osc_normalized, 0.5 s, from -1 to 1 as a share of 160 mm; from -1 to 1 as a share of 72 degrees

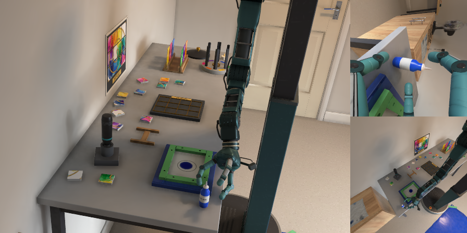R 70 564 61, 20 89 -42, 60 23 77, 85, tips 0 -51 153, 44 25 152, -44 25 153. Base. Camera -21 1681 916, 19 -86 -48, -96 -25 8

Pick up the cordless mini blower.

[0.256, -0.199, 0.293, -0.154, 0.226, -0.139, -0.17, 0.000, 0.000, 0.000, 0.000, 0.000, 0.000, 0.000, 0.000, 0.000, 0.000, 0.000, 0.000]
